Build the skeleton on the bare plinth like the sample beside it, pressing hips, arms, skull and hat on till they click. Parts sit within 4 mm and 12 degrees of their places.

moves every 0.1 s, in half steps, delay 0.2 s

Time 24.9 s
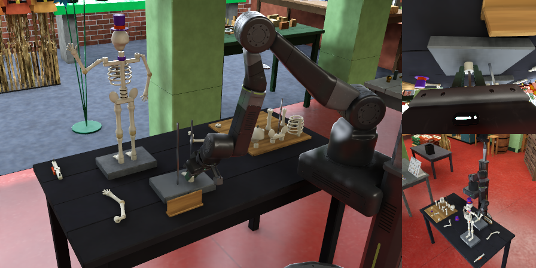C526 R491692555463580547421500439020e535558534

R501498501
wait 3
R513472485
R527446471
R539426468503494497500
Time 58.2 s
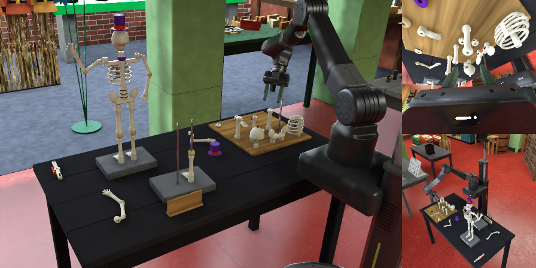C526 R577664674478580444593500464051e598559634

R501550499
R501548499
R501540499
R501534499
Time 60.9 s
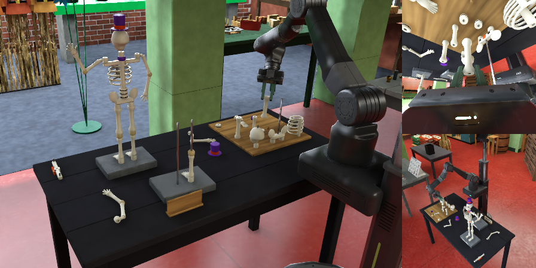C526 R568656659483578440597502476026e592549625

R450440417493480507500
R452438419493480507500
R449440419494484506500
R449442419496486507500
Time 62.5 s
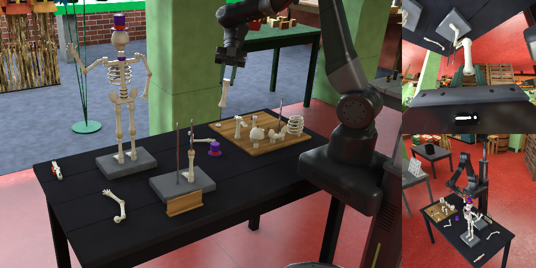C526 R518616588484573434599509486026e585520574

R437478413503514494500
R439480414504508493500
R442480417506504492500
R447484420507500490500
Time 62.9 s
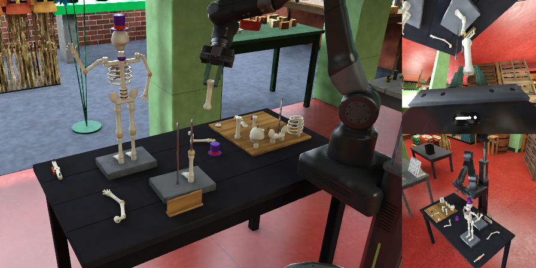C526 R504611570478575438596506474026e585518564

R460498439504500493500
R475512460501500496500
R492512483501500499500
hold
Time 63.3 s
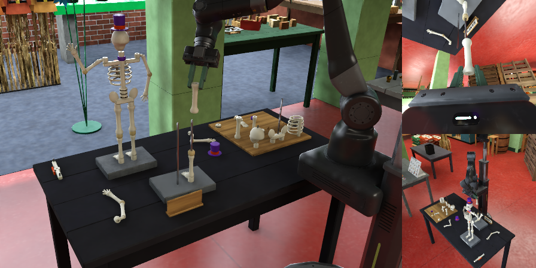C526 R492609554483579442596501472026e580519557

R503498500
hold
hold
hold
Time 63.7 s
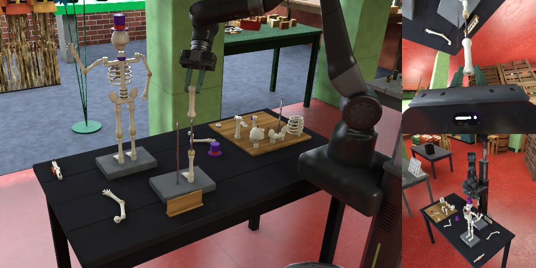C526 R491611551483580442596500472026e578519556

R504498501
R506498503
hold
hold
hold
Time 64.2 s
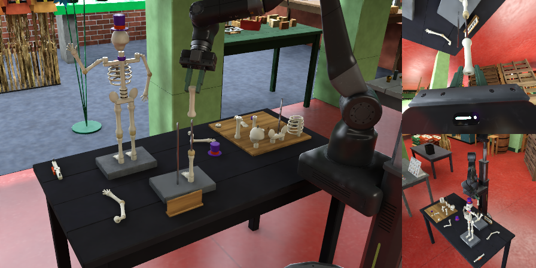C526 R491611552483580442596500472026e578519557

R503508500
R506518500499500499500
R506522500
R503522500
R503528500
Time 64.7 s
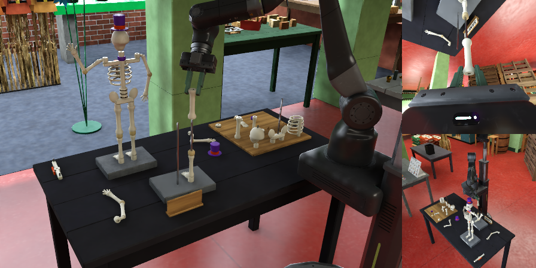C526 R491613552484580442596499472026e577520557

R503536500
R503554500
R503572500
R503582500
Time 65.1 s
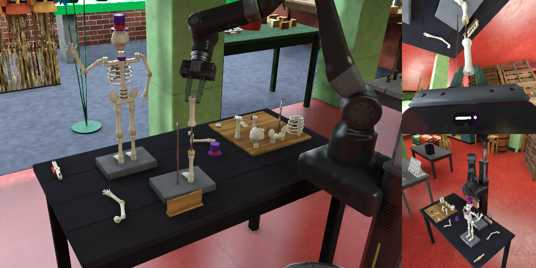C526 R491620552484580442596499472026e574522558

R504578501
R504566501
R503548500
R504526499
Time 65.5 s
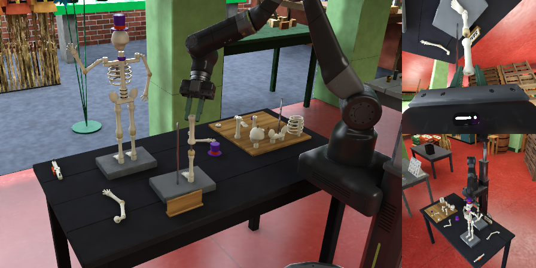C526 R491638552484579441596499473026e566527560

R504508499
hold
hold
R504498499500498500515
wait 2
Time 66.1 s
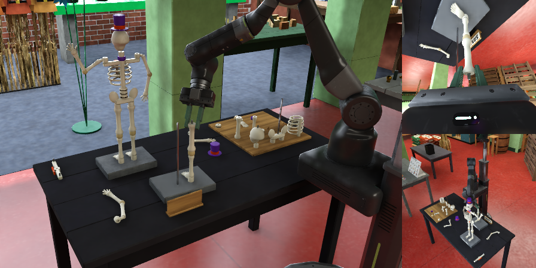C526 R491643552484580442596499472026e562529561

hold
hold
hold
hold
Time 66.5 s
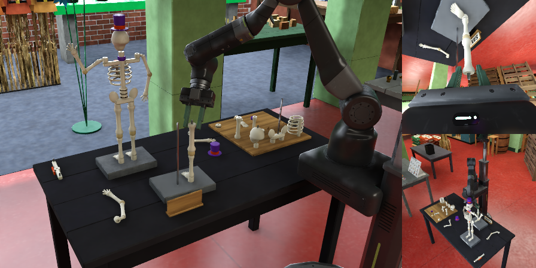C526 R491643552484580441596499473034e562530561

hold
R507472521
R514450543
R526462567
R533492582
R538518594
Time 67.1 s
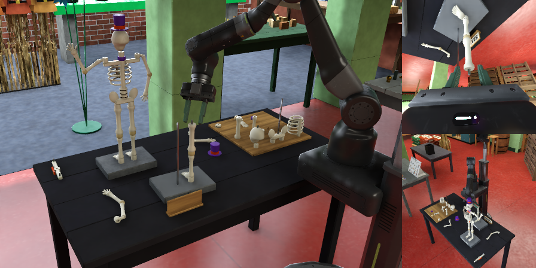C526 R492638556484580442596499473041e565528562

R541530600500498500500
R543534601
R544534600500498500500
R543534598
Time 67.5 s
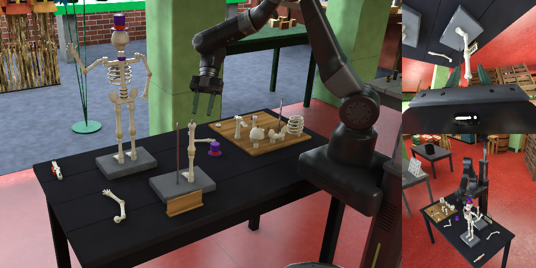C526 R500640575484579441596499474041e566529572

R543534598501498501500
R543534598
R544534600501498499500
R543534601501498499500
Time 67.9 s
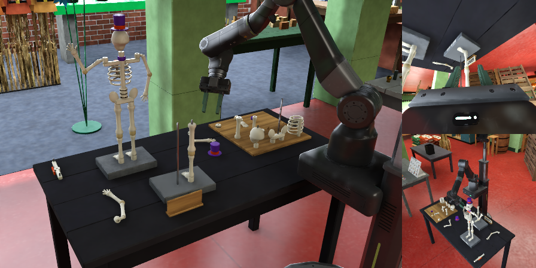C526 R508647597485579441597500475041e565535585

R543534598
R543534598500498500500
R543536598
R543536598501498501500
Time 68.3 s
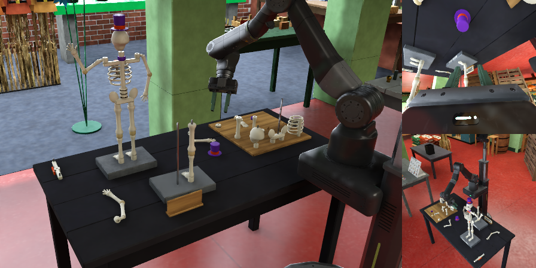C526 R516654616486580441597499476041e566543599

R543534598
R541534600
R541534600501498499500
R541534597
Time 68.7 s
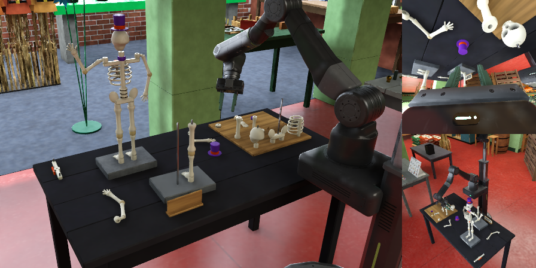C526 R525662638486580441597500477041e568553614

R541534597500498500500
R543536598
R541536600
R540534595501498501500
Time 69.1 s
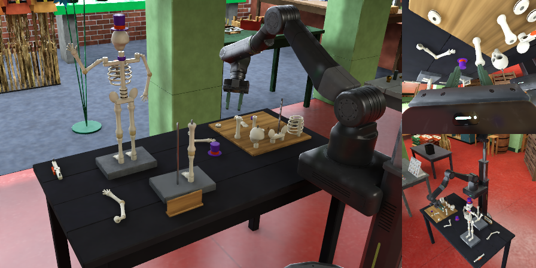C526 R535670662487580441598500479041e571568627

R537532587
R530526571
R522518551
R511508526
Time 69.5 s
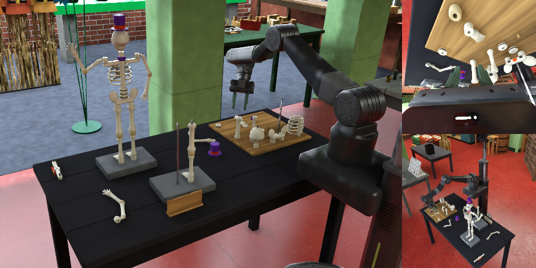C526 R543678683488580441598500480041e576587639

R504502507
hold
hold
hold
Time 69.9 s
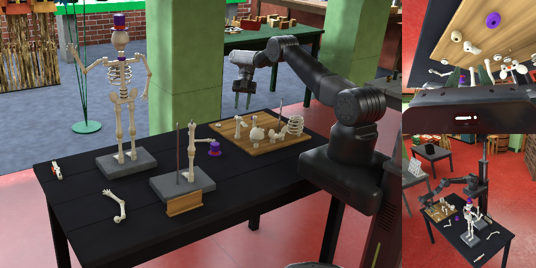C526 R546680690488580441598500480041e578596642

hold
R499498496
R497498494
hold
R500498497
hold
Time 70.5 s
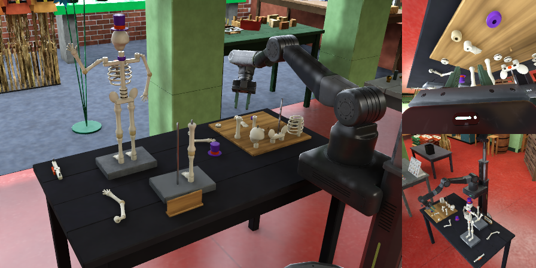C526 R546680690488580441598500480041e578596642

R501502499
R501520499
R501542499
R501552499
R501548499501500499500
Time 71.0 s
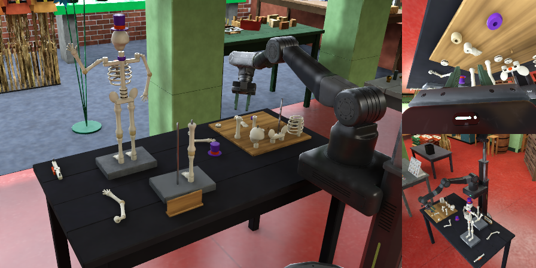C526 R546683690488580441598500480041e577597642

R501542499
R501534499
R501518499
hold
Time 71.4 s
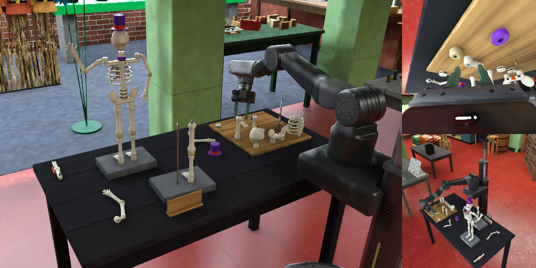C526 R546694690488580441598500480041e577605643

R500498497
R500498497500500500460
hold
hold
hold
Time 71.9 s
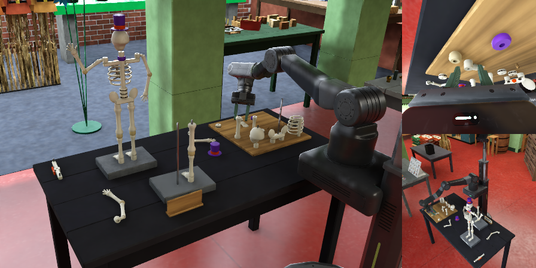C526 R546695690488580441598500480041e577607643

hold
hold
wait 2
R497472494501502499500
R492448489503506494500
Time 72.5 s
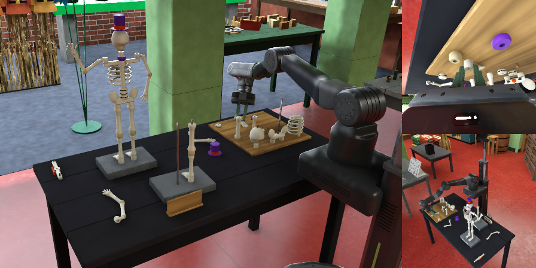C526 R546695690488580441598500480020e577608643

R482448476506514489500
R475466463509522483500
R468472456510528479500
R467472457510530479500
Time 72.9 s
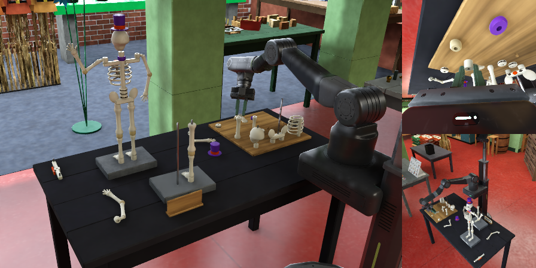C526 R544688688488582443597496475020e576597641

R467472457512530480500
R468472456512532480500
R467472454510532482500
R467472457512532483500
